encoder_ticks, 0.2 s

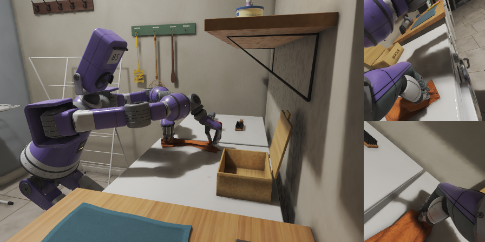R joints 132 -7 -93 54 -116 71 -117, 665 132 35, 0 0 -100, 100 6 0, 0, tips 16 37 125, 21 51 126, 3 48 126, -12 47 122. L joints 125 69 -81 130 97 -59 -4, 427 138 35, 0 0 -100, -43 90 0, 0, tips 15 -39 125, 22 -52 126, 4 -49 126, -13 -47 122. Torso joints 277. Base. Camera 739 -929 435, -20 94 -27, 98 21 -1
3545,1971,988,2668,734,2860,717,0,16,37,125,21,51,126,3,48,126,-12,47,122,3468,2834,1121,3524,3152,1374,2000,0,15,-39,125,22,-52,126,4,-49,126,-13,-47,122,277,0,0,2048

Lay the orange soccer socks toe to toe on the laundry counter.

3531,1995,979,2697,723,2850,730,0,17,52,117,20,49,122,4,55,123,-13,60,124,3463,2818,1092,3529,3117,1399,2023,0,17,-52,117,20,-49,123,4,-54,124,-14,-61,123,280,0,0,2048
